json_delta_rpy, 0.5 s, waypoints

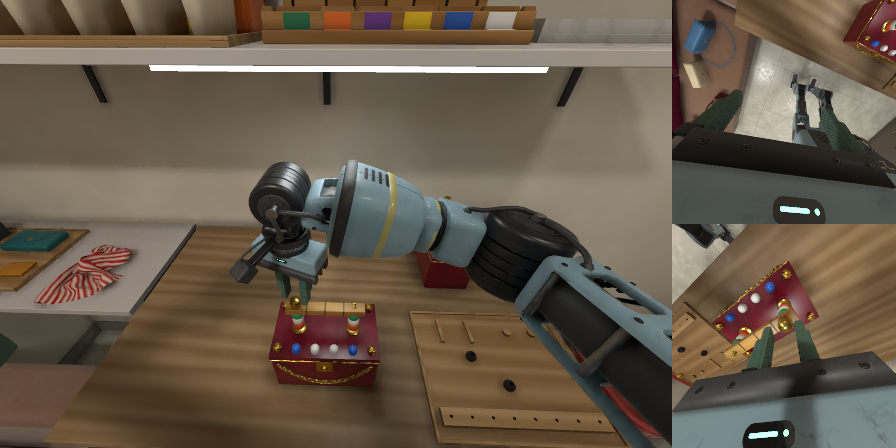R 469 25 1015, 0 0 -100, 49 87 0, 30. L 289 301 1206, 0 0 -100, 0 -100 0, 110. Base. Head -7 37. Camera 154 -10 1408, 79 -10 -61, -12 -99 0

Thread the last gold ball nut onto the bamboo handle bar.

{"right": {"position": {"x": -9.5, "y": -84.2, "z": 24.4}, "rotation": {"roll": 0.1, "pitch": 0.4, "yaw": 16.4}}, "left": {"position": {"x": -0.1, "y": -0.1, "z": -0.3}}, "head": {"pan": -0.1, "tilt": 0.0}}
